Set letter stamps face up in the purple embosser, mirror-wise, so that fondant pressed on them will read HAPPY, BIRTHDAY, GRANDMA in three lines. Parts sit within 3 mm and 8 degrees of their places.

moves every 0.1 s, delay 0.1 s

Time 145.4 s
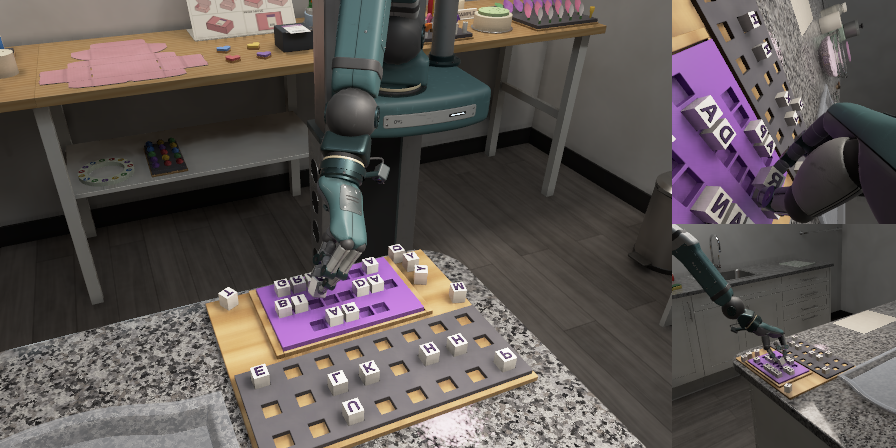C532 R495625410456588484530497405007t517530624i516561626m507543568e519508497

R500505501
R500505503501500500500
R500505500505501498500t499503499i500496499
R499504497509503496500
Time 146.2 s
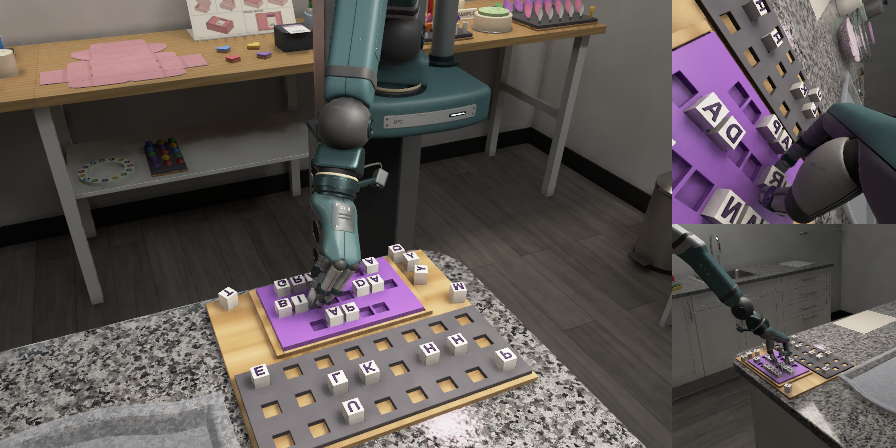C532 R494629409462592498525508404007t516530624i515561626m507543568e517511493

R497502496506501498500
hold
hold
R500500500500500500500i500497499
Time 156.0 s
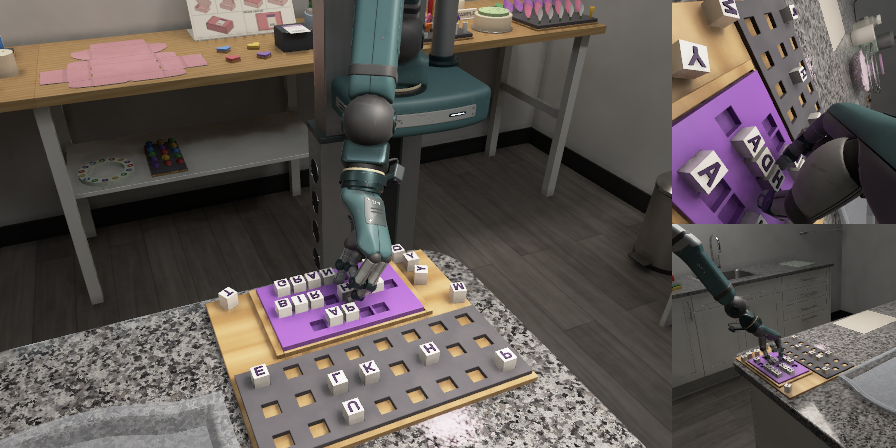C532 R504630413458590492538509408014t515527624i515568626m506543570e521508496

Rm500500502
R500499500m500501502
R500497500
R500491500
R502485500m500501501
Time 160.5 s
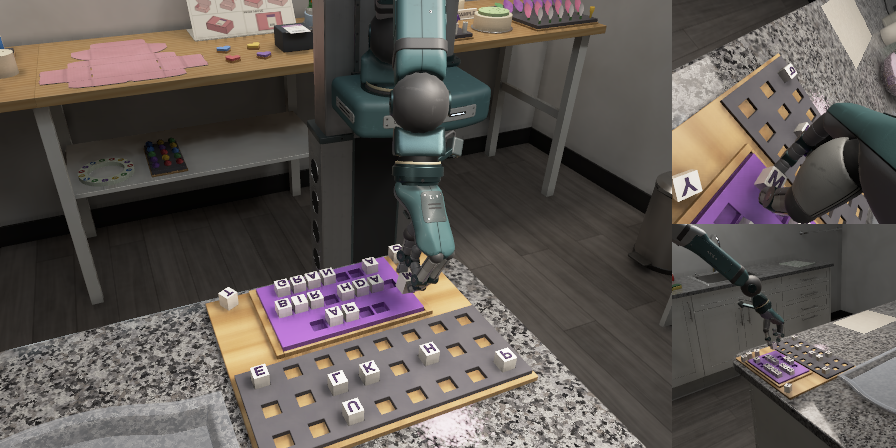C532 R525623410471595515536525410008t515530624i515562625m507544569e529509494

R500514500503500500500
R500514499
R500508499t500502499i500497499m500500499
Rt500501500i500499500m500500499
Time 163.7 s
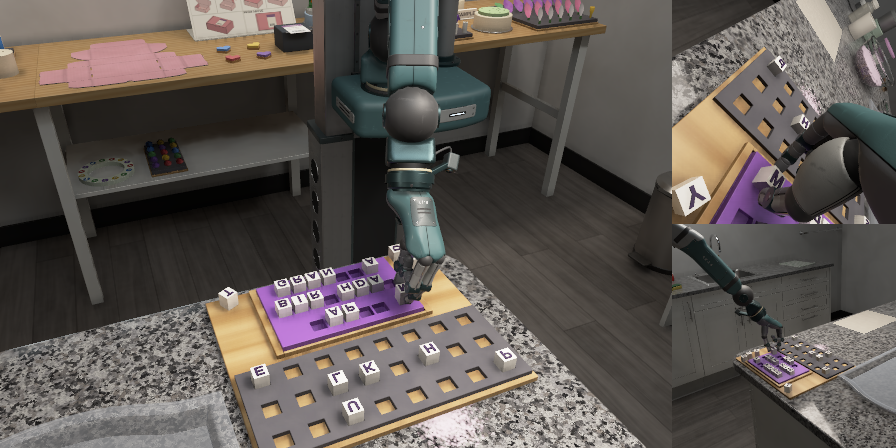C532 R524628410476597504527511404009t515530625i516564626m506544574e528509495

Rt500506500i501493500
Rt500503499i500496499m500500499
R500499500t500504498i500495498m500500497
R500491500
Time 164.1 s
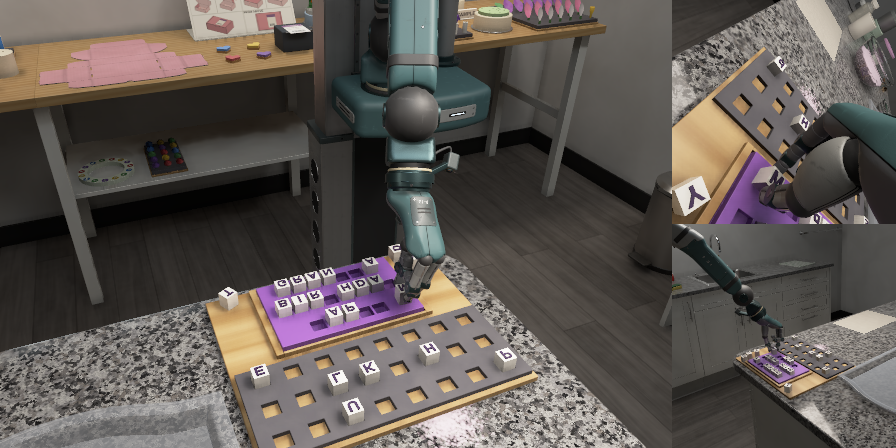C532 R524628410476597504527511404006t515531625i515562626m506544574e528509495

R499483501499500500500i501496498m500500497
R493483510495498503500m500500497
R485490520491495506500
R476496532486492511500
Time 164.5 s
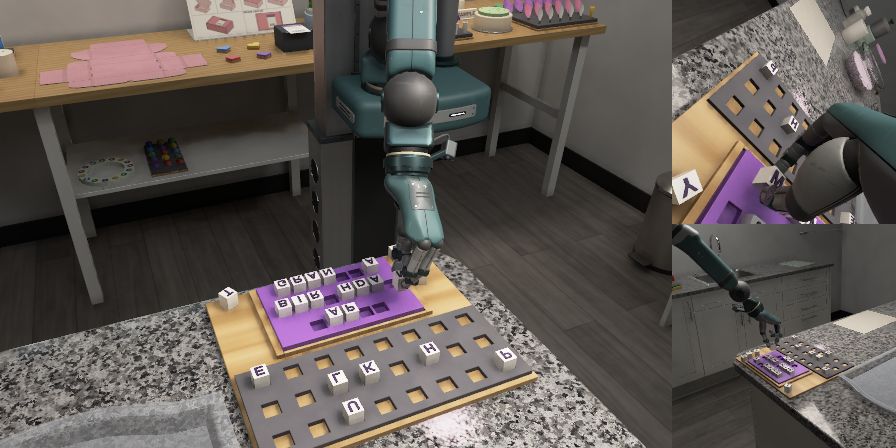C532 R522622412474597499529507405007t515531624i516562625m506544570e528506499

R471500540482491515500
R472503538484493515500
R478505529488495512500
R487505514494498507500
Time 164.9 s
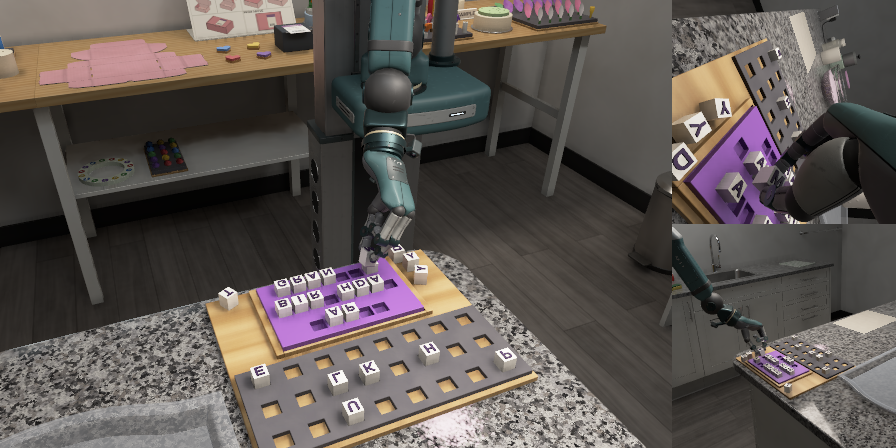C532 R512622426458587475539493408006t515531624i516562625m506544569e526500508

R494503505
hold
hold
hold
R500500500
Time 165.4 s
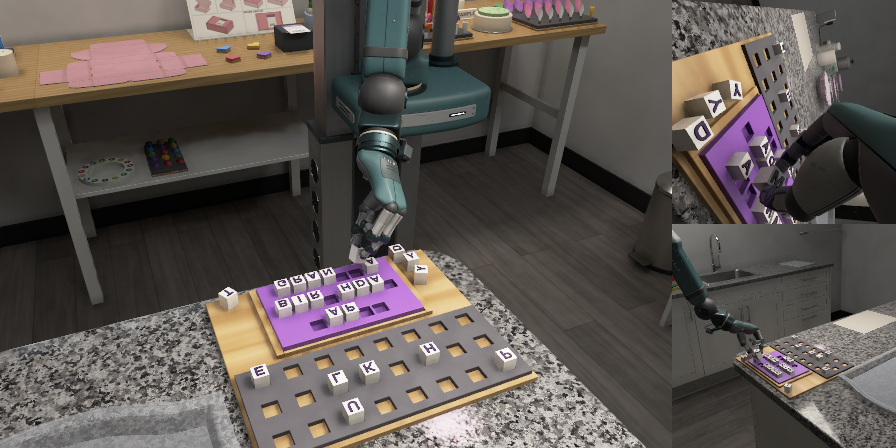C532 R509623428455585472540491409006t515531624i516562625m506544569e525501508

R500504500
R500510499500501499500
R500513498
R500511499500501499500
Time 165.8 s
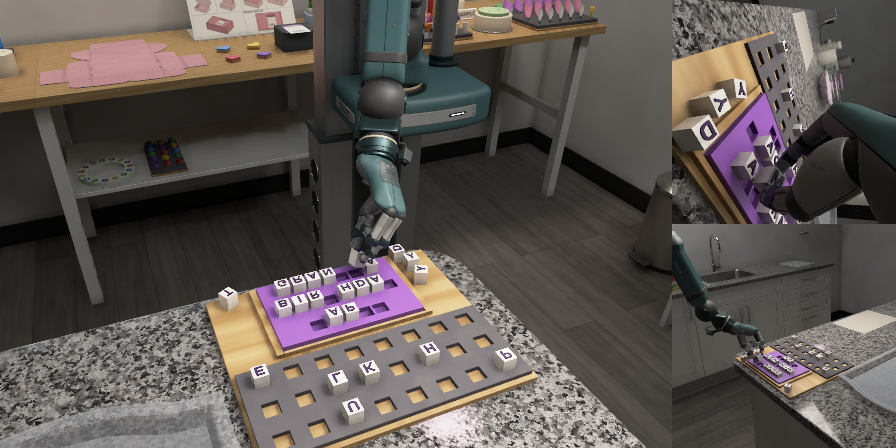C532 R509625428455585472540491409006t515531624i516562625m506544569e524501506

R500507501
R500505503
R500504502503500499500
R500503498507501497500
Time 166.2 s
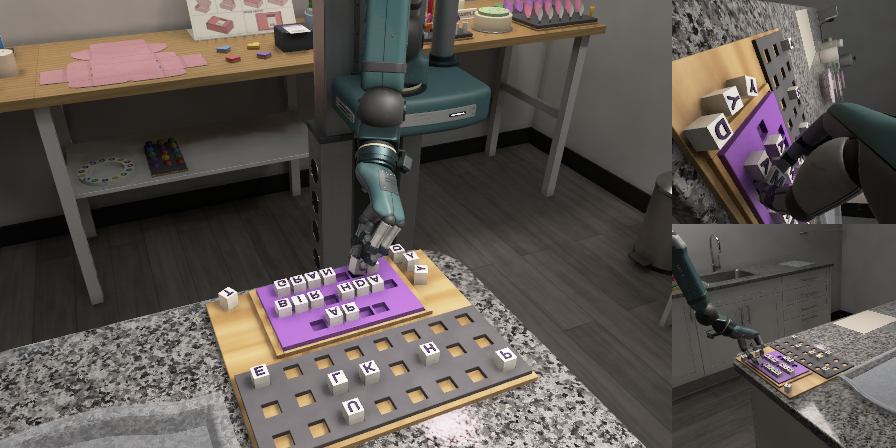C532 R509628428456585473539491408006t515531624i516562625m506544569e524503503

R499503496510502496500t501504499i500496499m500500499
R498502496510502497500
R497502496509502497500
R497502495509502497500
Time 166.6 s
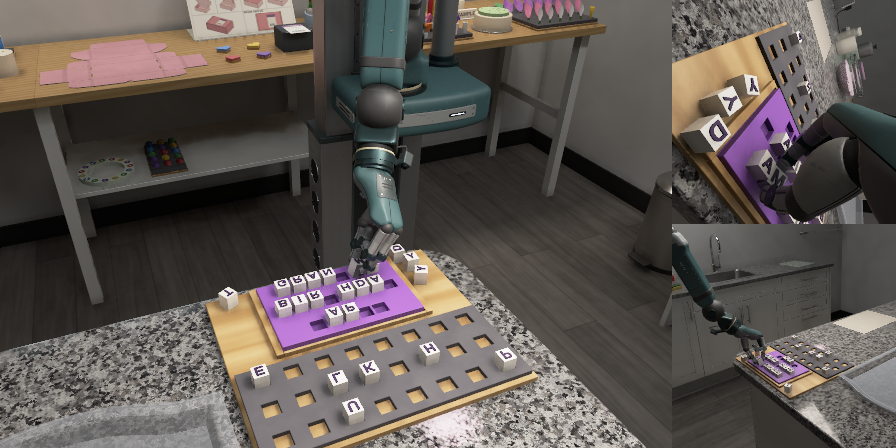C532 R509629427459590485537501407006t515532624i515562625m506544569e524503503

R497502496507501498500
R498501498504500499500
hold
hold
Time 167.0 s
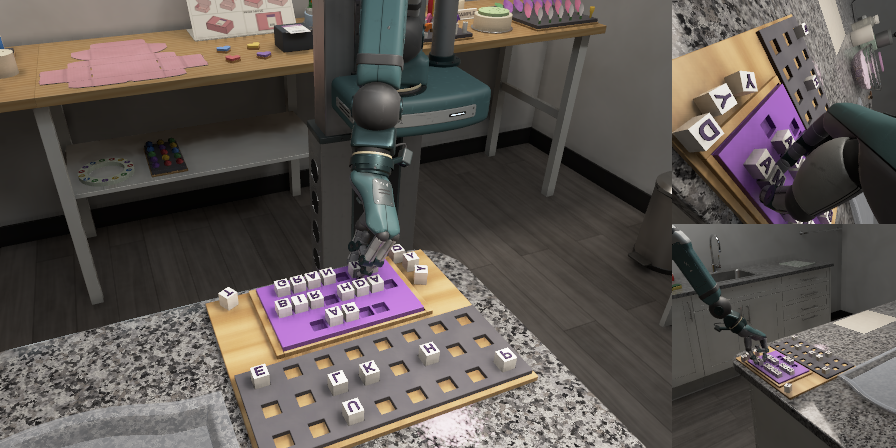C532 R508630426461592493535508407006t515532624i515562625m506544569e523504502

hold
Rt500502500i500498500
Rt499500500i500501500
Rt500498500i500502500
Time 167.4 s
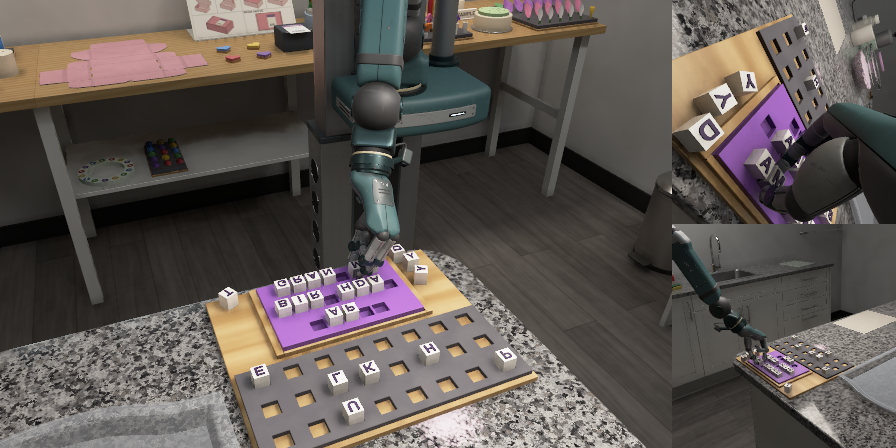C532 R508630426461592493535508407007t515531624i515562626m506544568e523504502

Rt500496500i500504500
Ri500504500
Rt500497500m500500501
Rt500498500m500500502
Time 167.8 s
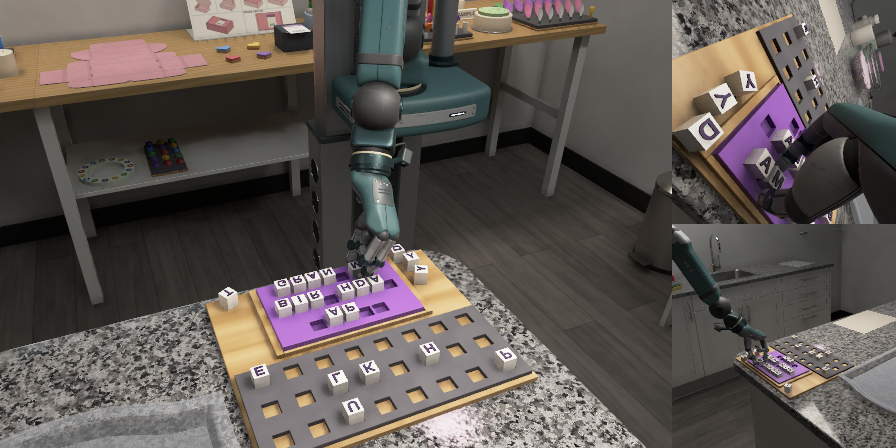C532 R508630426461592493535508407012t515528624i515566625m506544568e523504502

Rm500499503
Rm500500502
Ri499501500m500500502
R500499499
Ri499502500
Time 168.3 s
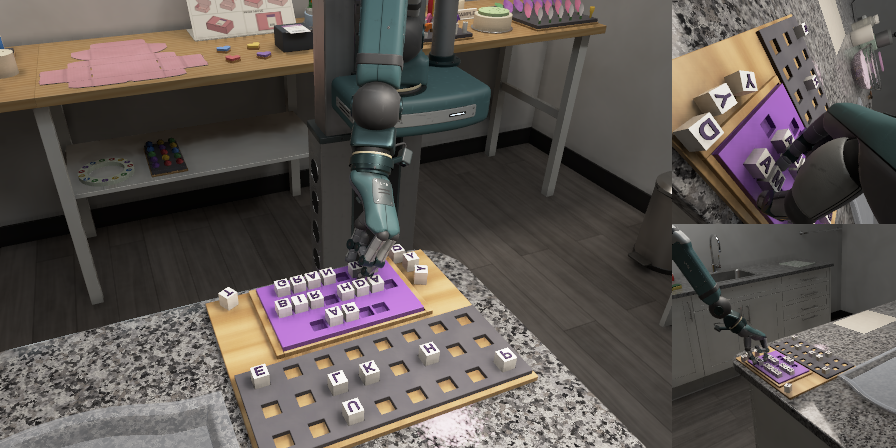C532 R508630426461592493535508407014t515526624i515567625m507543572e523504502

R500494500i500502500
R500487500
R503484495i501500500m500500501
R508487485502500498500i500499500m500500502
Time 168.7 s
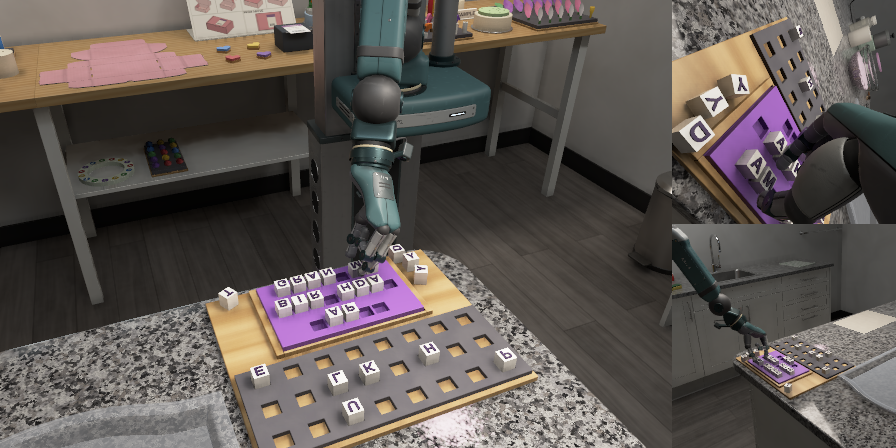C532 R508627426461592493535508407015t515526624i515569625m507543572e524503504

R514491470503500497500
R520492457504499496500
R525493449505499496500
R527496447505500495500
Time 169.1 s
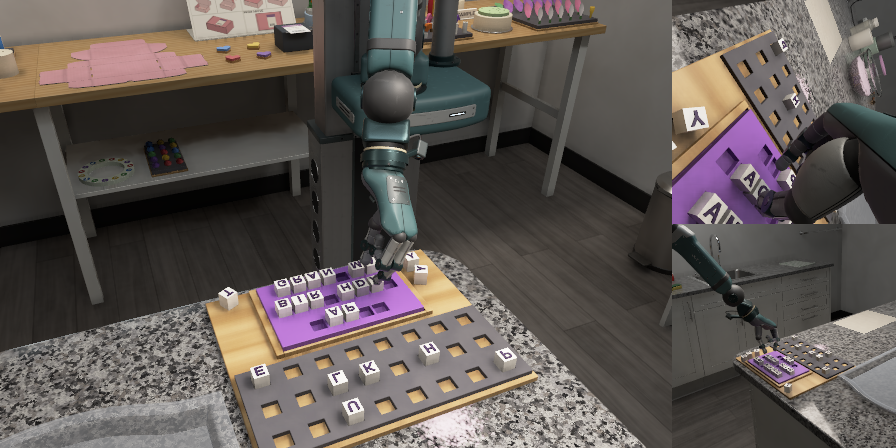C532 R514623413465594497536511408014t515526624i515568625m507543574e525504501

R528501447505501495500
R528505447505501496500
R525507452504501497500
R520507462503501497500
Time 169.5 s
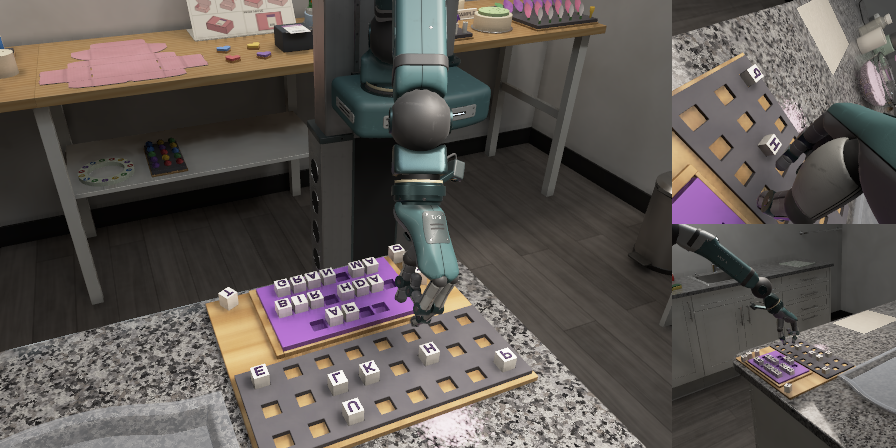C532 R525623392471595505536516408014t515526624i515568625m507543574e528515488

R513505476
hold
R502501498
hold
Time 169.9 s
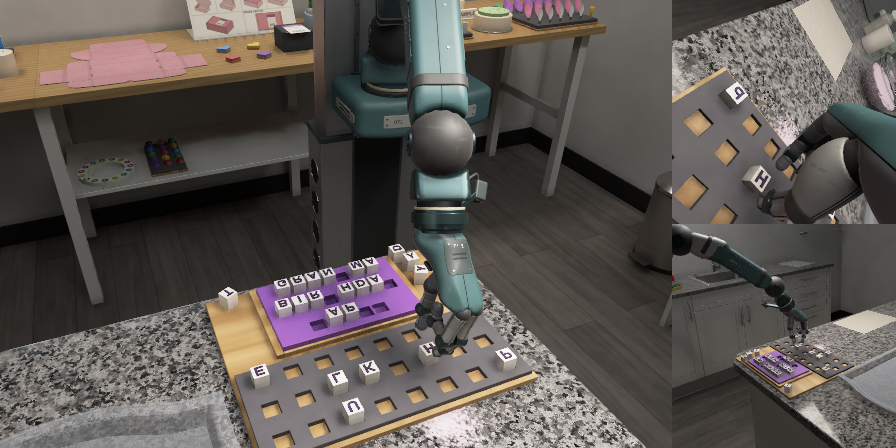C532 R530625384473596508536517408014t515526624i515568625m507543574e530523480

R501500500500500500500
hold
hold
R500507500500499501500
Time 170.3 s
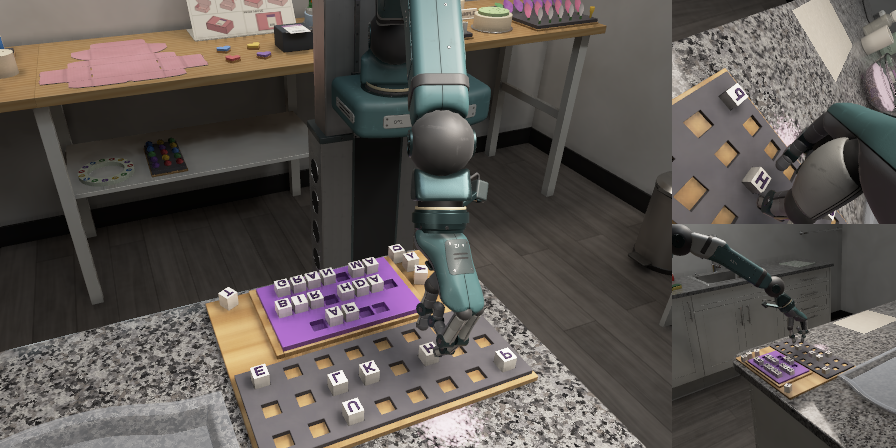C532 R530625383473596507536517408014t515526624i515568625m507543574e531523480

R500514500500498501500
R500516500
R500513500t500505500i500495500
hold
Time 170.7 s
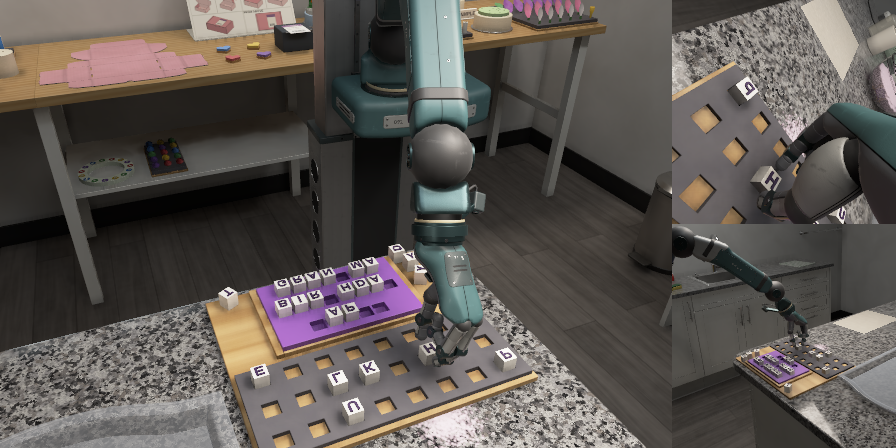C532 R530630383472596507537518409014t515526624i515568625m507543574e531525479

R500502500t500505500i500495500
Rt500504500i501494500
Rt500504500i501494500
Rt500503499i500497499
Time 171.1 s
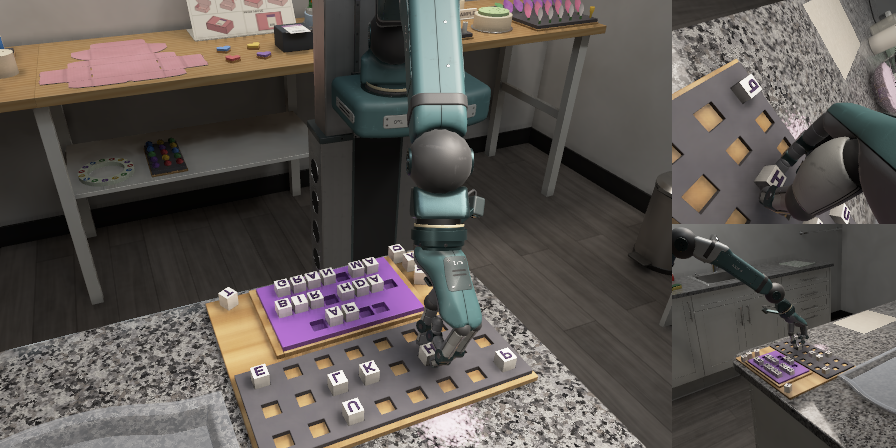C532 R530631383472596507537518409007t515531625i515562626m507543574e531526478

R500499500t500504498i500497498m500500497
R500495501
R500488500m500500497
R500480500m500500497
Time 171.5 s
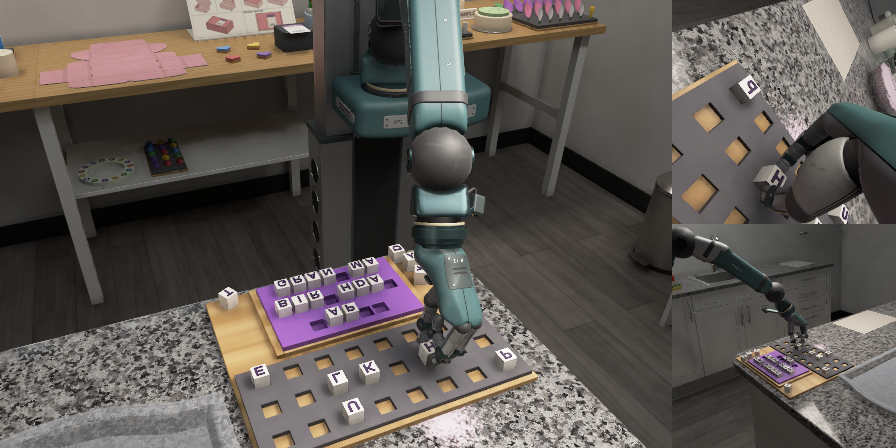C532 R530630384472596507537518409006t515531624i515562625m507544572e531525478

R498476501499500500500
R489480506497499502500
R477487512493499503500
R462492519489498506500
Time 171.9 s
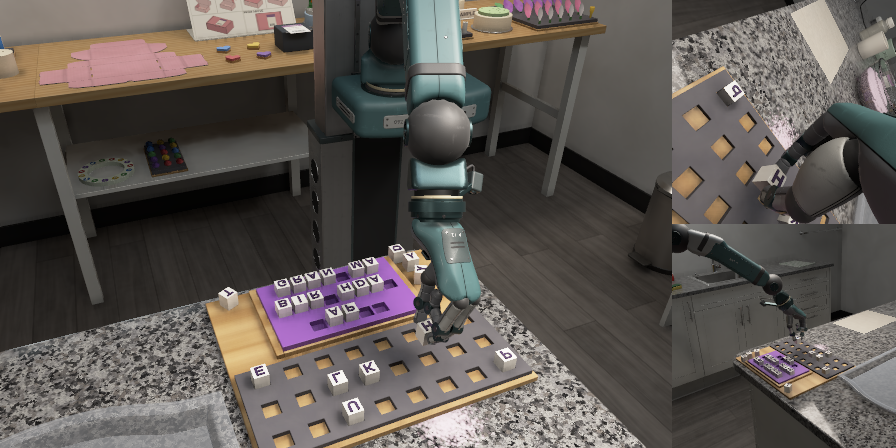C532 R527622385470595504538515409006t515531624i515562625m507544569e530521482

R451494524486498508500
R445499527485498510500
R446505527486499511500
R455509522489500510500
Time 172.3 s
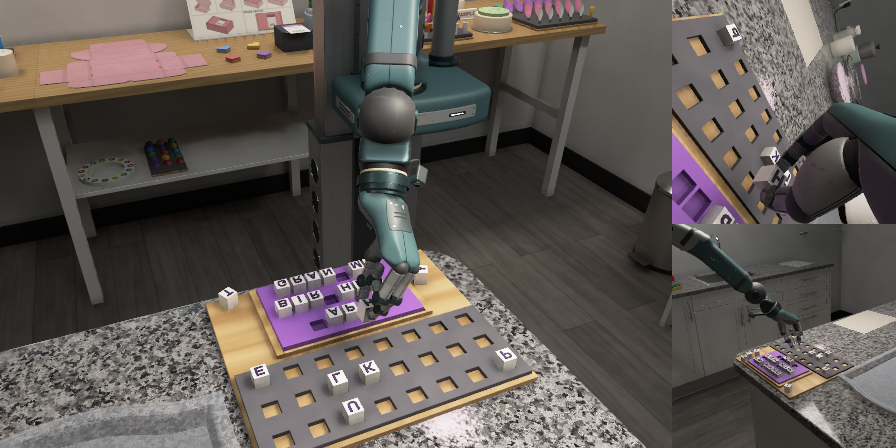C532 R508620394459590485539502408006t515531624i515562625m507544569e524512491

R466508516492500508500
R480505509496500505500
hold
hold
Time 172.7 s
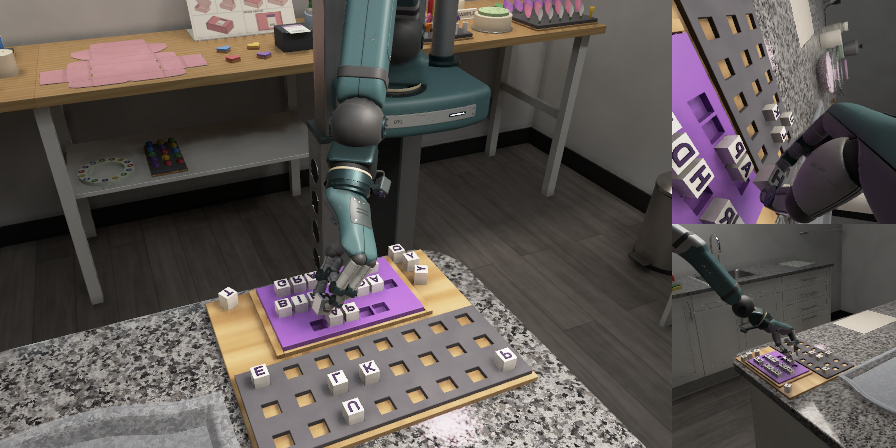C532 R496623399451584476539497408006t515531624i515562625m507544569e520511493

hold
hold
hold
R500508501498500501500
R500514502496500502500t501503500m500500499
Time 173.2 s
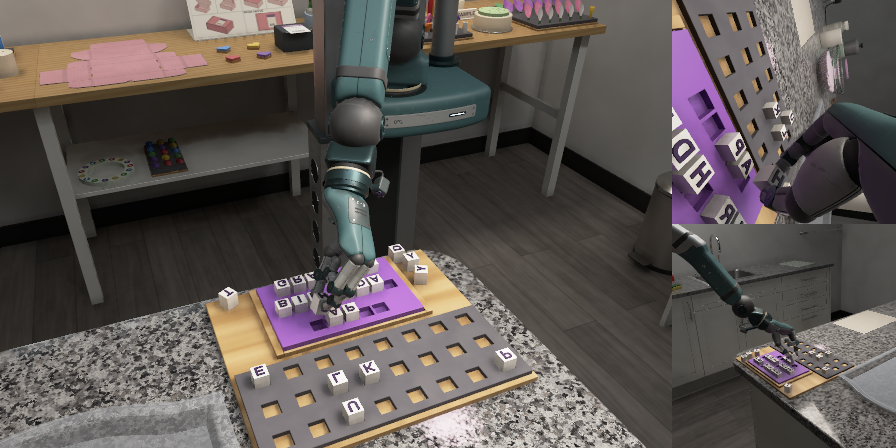C532 R496623399451584476539497408006t515531624i515562625m507544569e519511493

R500515501496500501500
R500509500
R501506502
R501504502501500500500
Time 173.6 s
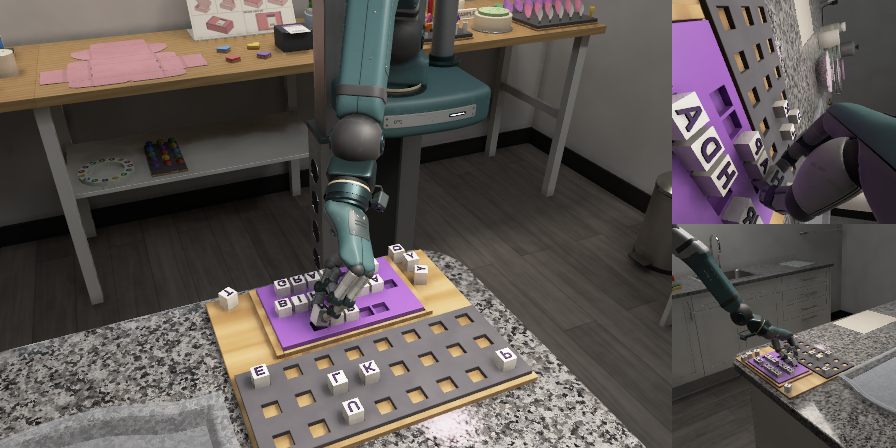C532 R496628399450582473539493408007t515531624i515562625m507544568e519513490

R500504500505501498500
R499504498509502496500
R498503496510503495500
R497502496510502496500
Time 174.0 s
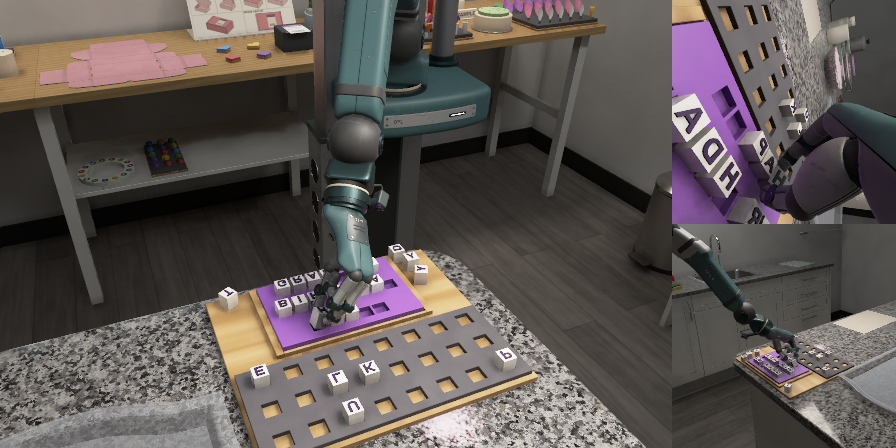C532 R496629399453586480537499407006t515532624i515563625m507544568e518514490

R496501496510502497500t501502499
R496501496509502497500
R497501497506501498500
hold
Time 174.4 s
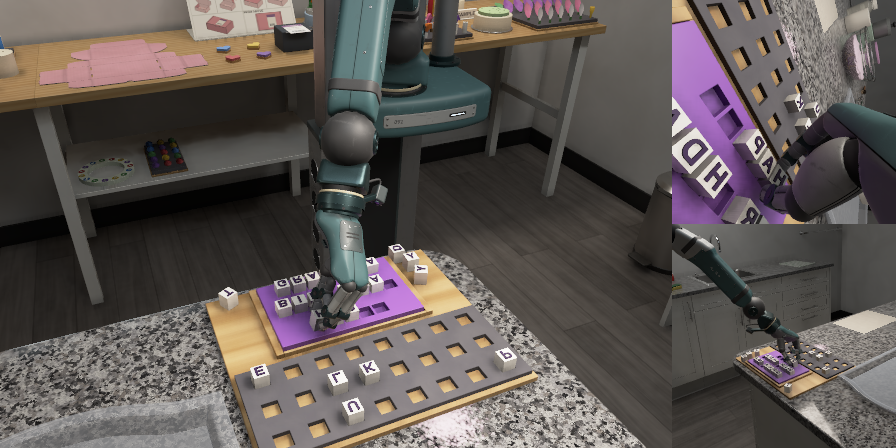C532 R495630398456590493535510407006t516532624i515563625m507544568e518516488

hold
hold
Rt500501500i500498500
Rt500501500i500499500
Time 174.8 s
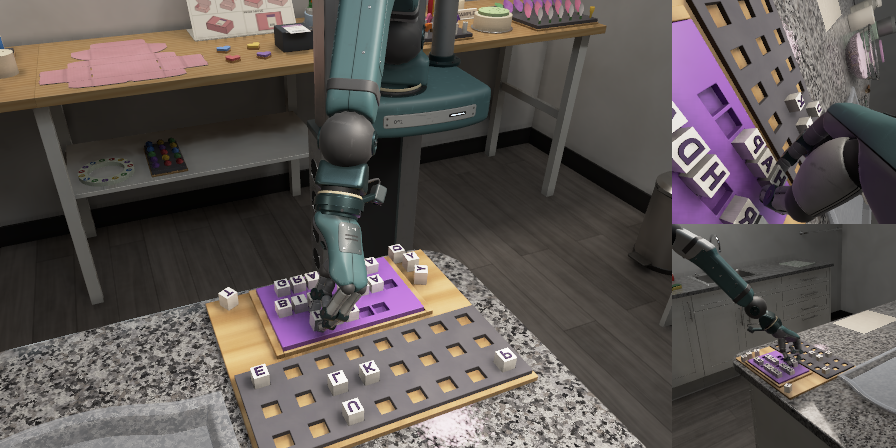C532 R494630398456590494535510407006t516532624i515563625m507544568e518516488

Rt500498500i500502500
Rt500496500i500504500
Ri500503500
Rm500500501
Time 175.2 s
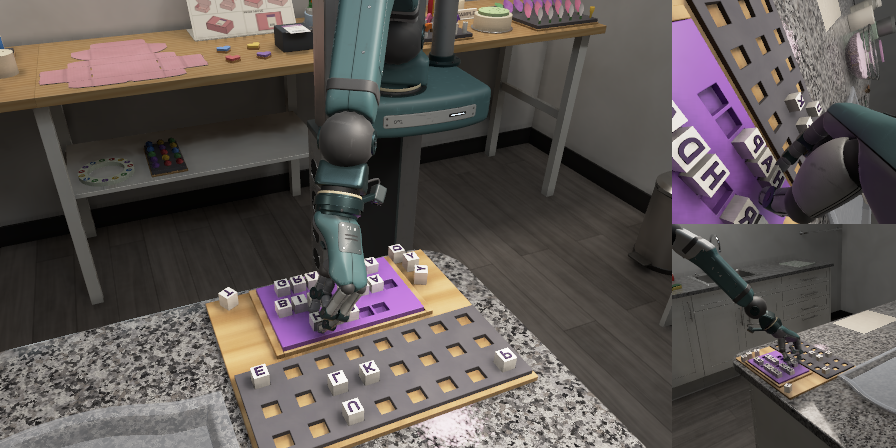C532 R494630398456590493535510407010t516529624i515566625m507544568e518516488

Rt500498500i500501500m500500502
hold
Ri500501500m500500502
Rm500500502
hold
R500499500m499500502
R500494500
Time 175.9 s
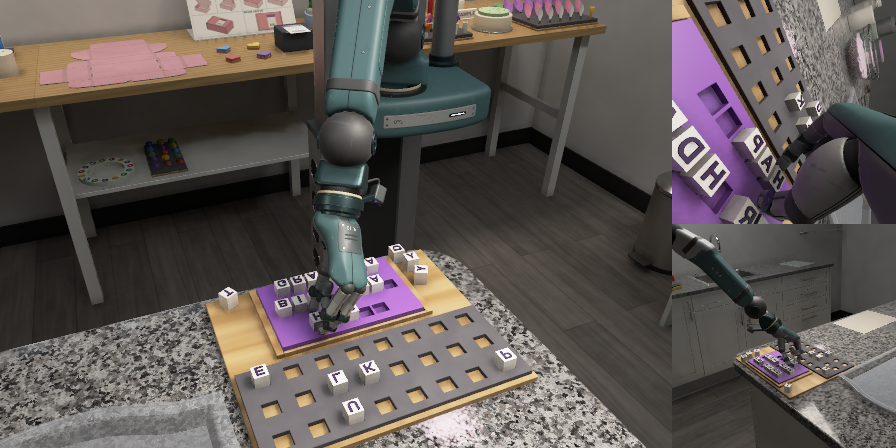C532 R494630398456590493535510407014t515527624i515568625m507543571e518516488

R500486500
R497484501500503498500m500500501
R491488502501508495500m500500501
R483493504502514491500m500500501
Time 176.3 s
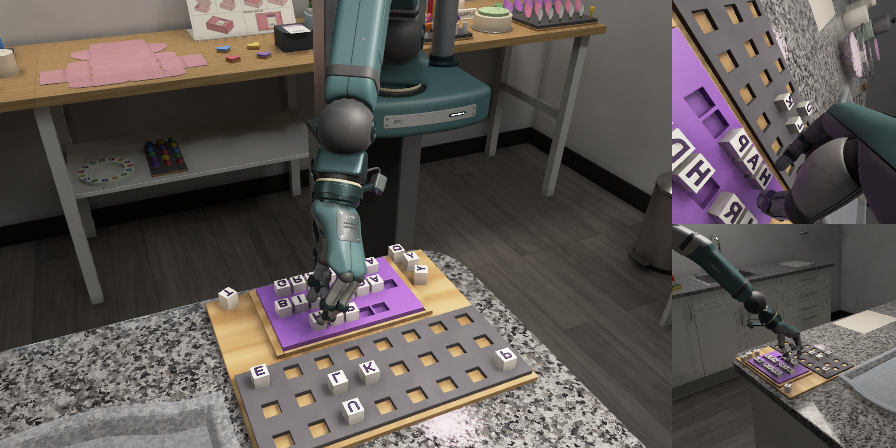C532 R494625398458590495533510406014t515526624i515568625m506543573e518514490

R477493506503519489500m500500501
R473493509504523487500
R470494510504526486500
R468496510503528485500
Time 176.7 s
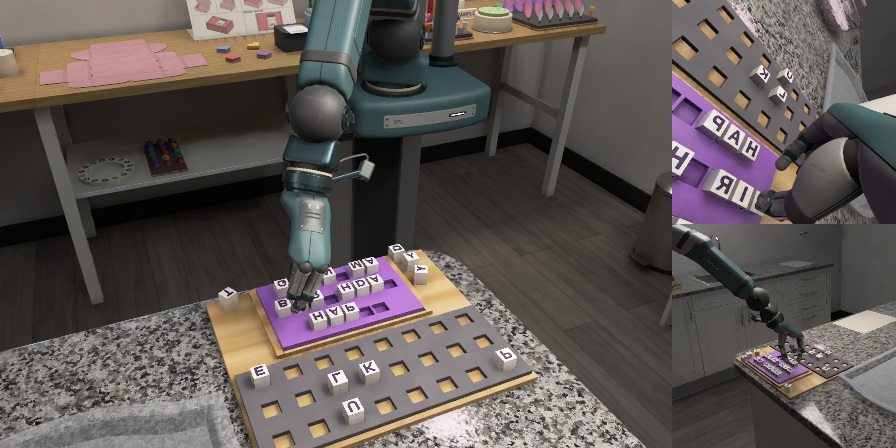C532 R485623402474596509507511401014t515526624i515568625m506543574e514513491

R466498511503528486500
R466500512503528486500
R467502512503529487500
R468503511503528488500
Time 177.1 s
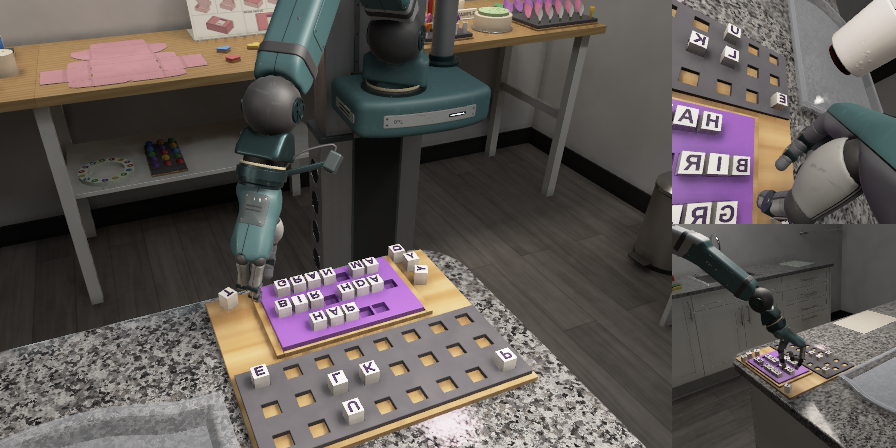C532 R473622406499598518471517406014t515526624i515568625m506543574e508515492

R470504511503526489500
R474505511502523491500
R478505509501519493500
R485504507501513495500
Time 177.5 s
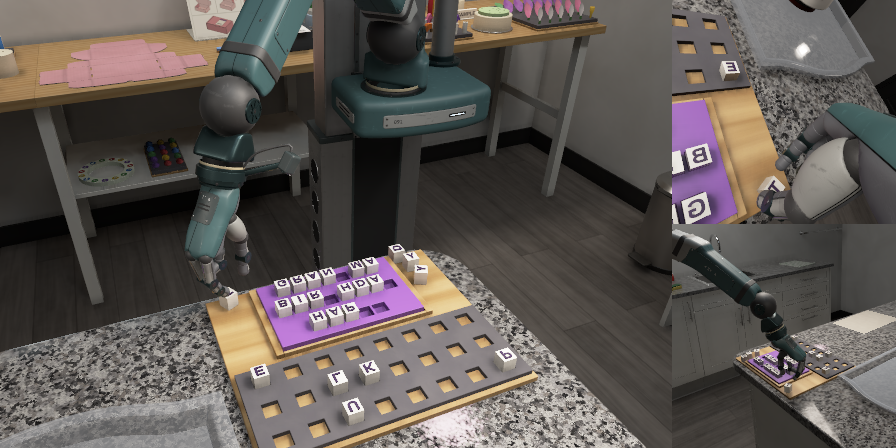C532 R463624410521596518443527422014t515526624i515568625m506543574e502518491

hold
hold
R500500500500500500500
hold
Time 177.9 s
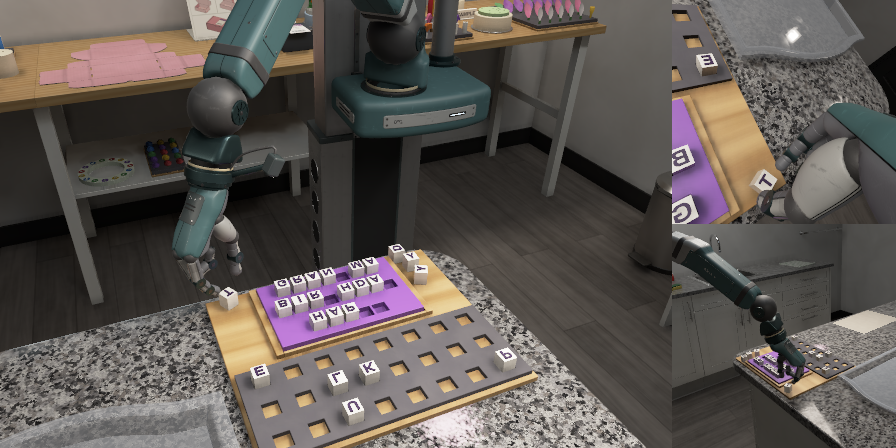C532 R460625412525595517438529427014t515526624i515568625m506543574e499519491

R499500500
R500504500
R500512501500499500500
R500518501
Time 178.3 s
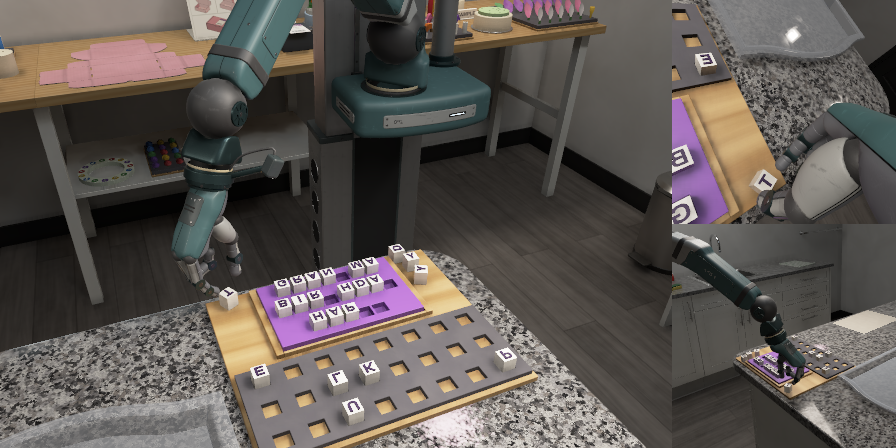C532 R460626412525595517438529427014t515526624i515568625m506543574e499520491

R500517500
R500510500t500504500i500495500
R500504500
Ri500495500
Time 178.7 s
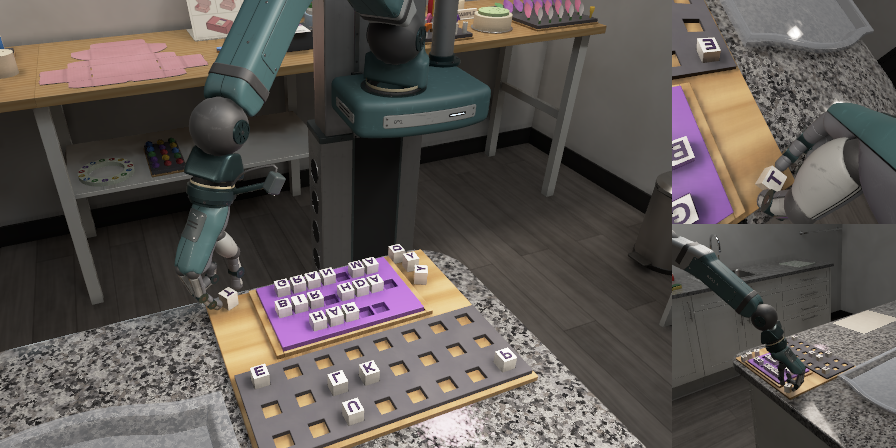C532 R460631412525595517438529427011t516528624i515566626m506543574e498522489

Rt499503500i500495500
Rt500499500i500498500
Rt500503499i500496498m500500499
R500497500m500500497
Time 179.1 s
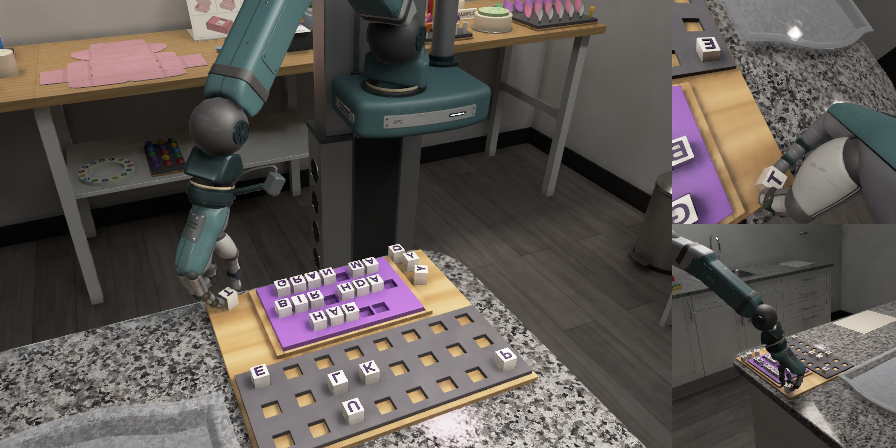C532 R460631412525595517438529427009t515529624i515562626m506543574e498522489

R500491500t501506499i501496499
R500484500m500500497
R500478501m500500497
R501479499500503499500t500503499i500495499
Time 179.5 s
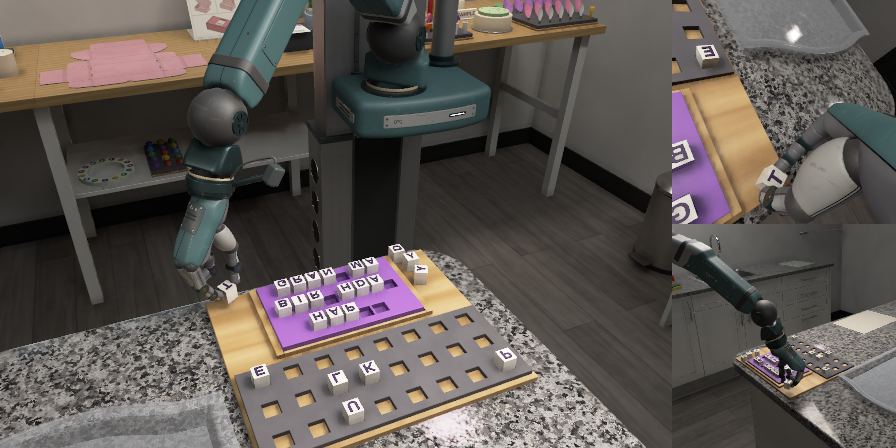C532 R460627412525595517438529427007t516531624i516562626m506543570e499521490

R502486498499508497500
R503493495498515495500
R504497494497521493500
R505499493496525491500
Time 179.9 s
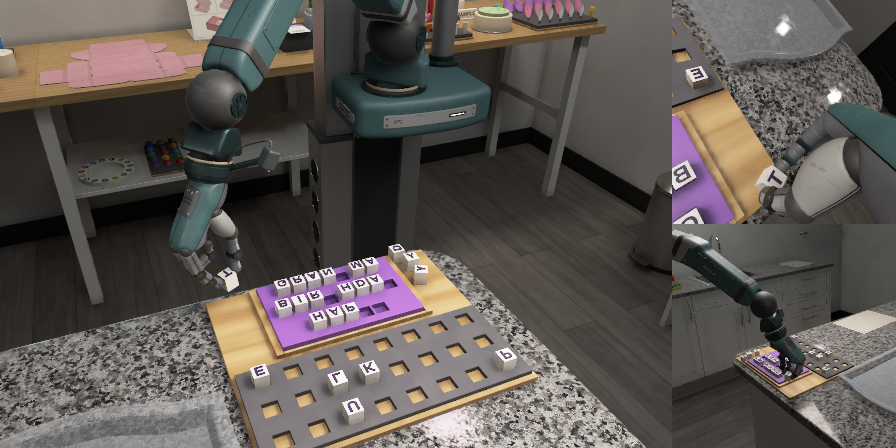C532 R461622410532594511430531436007t515530624i515562626m506543569e500518492

R506502493495527491500
R506504493496524492500
R505505495497519493500
R503504497498512496500
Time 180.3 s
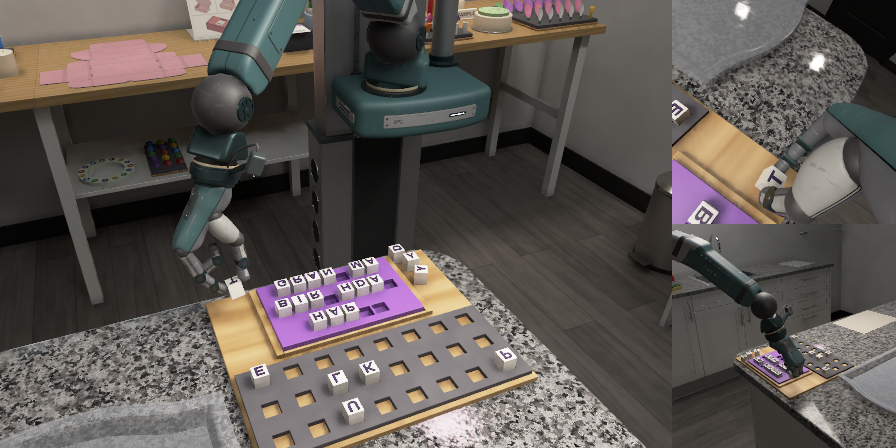C532 R464623407543590492416537461007t515530624i515562626m506543569e500519491

R501502499499506498500
hold
hold
hold
R500513500499500501500
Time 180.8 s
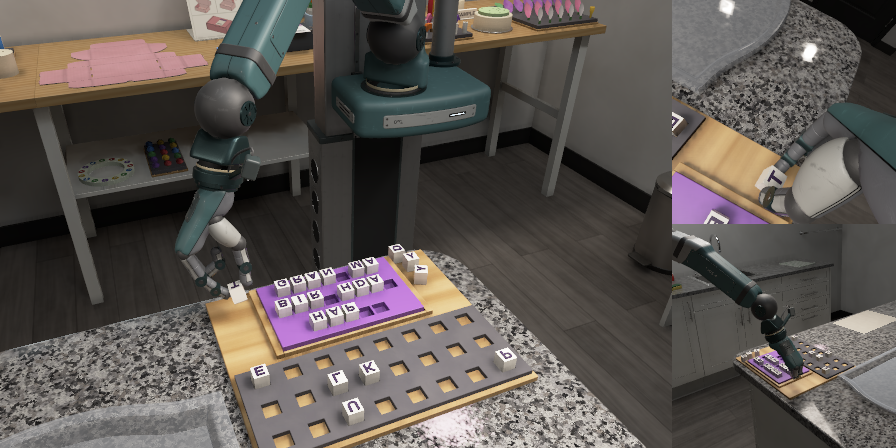C532 R465623406545588487414539468007t515530624i515562626m506543569e501519491

R500525501497501501500
R500524501
R500513500i500497499
Rt500501500i500499500
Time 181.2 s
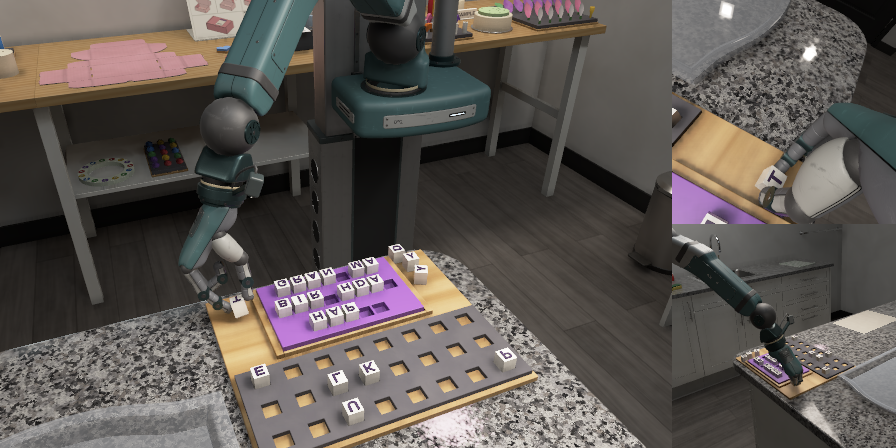C532 R464631406544588485413538468007t515530624i515562626m506543569e500521489

Rt500499500i500501500
Rt500497500i500503500
Rt500495500i500505500
Rt500494500i500507500m500500502
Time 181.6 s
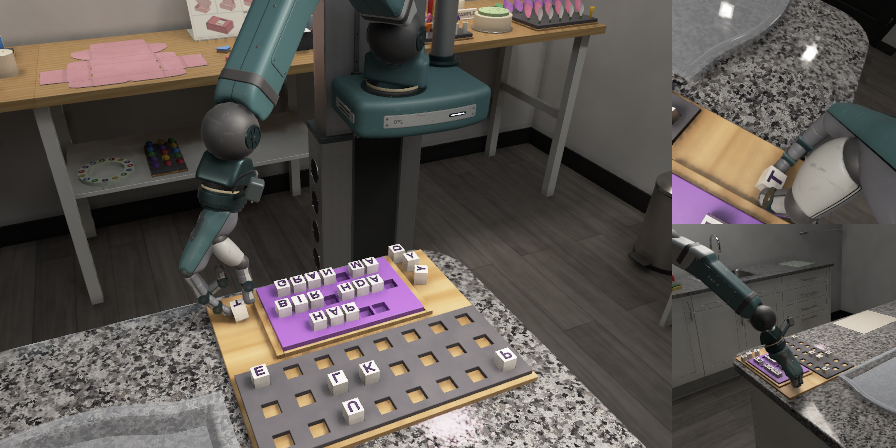C532 R464631406544588485413538468009t515528624i515563626m506543569e499522489

Rt500497500m500499503
Rm500499503
Rm500500502
Rm500500502
